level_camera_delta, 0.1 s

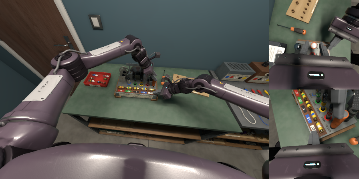R 142 521 364, -63 72 30, 43 0 90, 0. L 144 452 449, 59 81 -5, -7 0 -100, 37. Base. Camera 605, 0 80 60, 100 0 0

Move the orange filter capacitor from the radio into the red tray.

R500506500500500500501 L499517500500503500500 B500500500
